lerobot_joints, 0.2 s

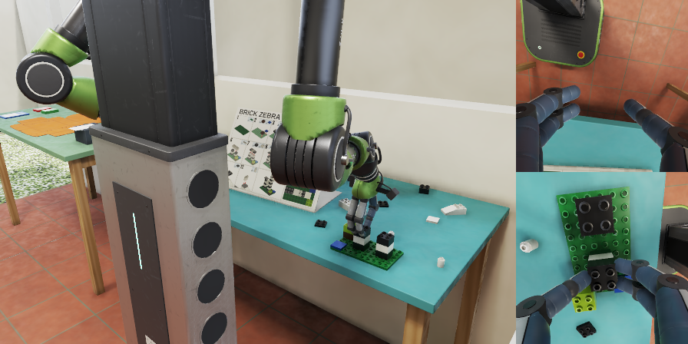R joints -18 -20 102 -15 -47 -156, 369 -149 67, -5 0 -100, -100 0 5, 25, tips 0 -20 144, 12 22 146, -12 22 146. L joints -21 -50 127 -36 -96 -62, 131 270 137, -1 0 -100, -8 100 0, 50, tips 0 34 145, 12 -33 146, -12 -33 146. Torso joints 762. Base. Camera -503 -605 581, 68 64 -35, 68 -73 -2
{"right_j1.pos": -17.5, "right_j2.pos": -20.2, "right_j3.pos": 102.1, "right_j4.pos": -14.5, "right_j5.pos": -46.6, "right_j6.pos": -156.1, "right_grip.pos": 20, "right_thumb_x.pos": 0.0, "right_thumb_y.pos": -20.1, "right_thumb_z.pos": 143.7, "right_index_x.pos": 11.5, "right_index_y.pos": 21.6, "right_index_z.pos": 146.4, "right_middle_x.pos": -11.5, "right_middle_y.pos": 22.2, "right_middle_z.pos": 145.8, "left_j1.pos": -20.9, "left_j2.pos": -50.1, "left_j3.pos": 127.1, "left_j4.pos": -35.7, "left_j5.pos": -95.7, "left_j6.pos": -62.5, "left_grip.pos": 39, "left_thumb_x.pos": 0.0, "left_thumb_y.pos": 33.9, "left_thumb_z.pos": 145.3, "left_index_x.pos": 11.5, "left_index_y.pos": -32.7, "left_index_z.pos": 146.4, "left_middle_x.pos": -11.5, "left_middle_y.pos": -32.7, "left_middle_z.pos": 146.4, "t1.pos": 761.9, "forward.pos": 0.0, "left.pos": 0.0, "turn_left.pos": 0.0}

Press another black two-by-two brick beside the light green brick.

{"right_j1.pos": -17.6, "right_j2.pos": -20.3, "right_j3.pos": 101.9, "right_j4.pos": -14.6, "right_j5.pos": -46.4, "right_j6.pos": -155.9, "right_grip.pos": 8, "right_thumb_x.pos": 0.0, "right_thumb_y.pos": 8.8, "right_thumb_z.pos": 129.8, "right_index_x.pos": 11.5, "right_index_y.pos": -4.7, "right_index_z.pos": 136.2, "right_middle_x.pos": -11.5, "right_middle_y.pos": -2.1, "right_middle_z.pos": 136.6, "left_j1.pos": -20.9, "left_j2.pos": -50.1, "left_j3.pos": 127.1, "left_j4.pos": -35.7, "left_j5.pos": -95.7, "left_j6.pos": -62.5, "left_grip.pos": 39, "left_thumb_x.pos": 0.0, "left_thumb_y.pos": 34.2, "left_thumb_z.pos": 145.4, "left_index_x.pos": 11.5, "left_index_y.pos": -32.6, "left_index_z.pos": 146.5, "left_middle_x.pos": -11.5, "left_middle_y.pos": -32.6, "left_middle_z.pos": 146.5, "t1.pos": 762.0, "forward.pos": -0.1, "left.pos": 0.0, "turn_left.pos": 0.0}
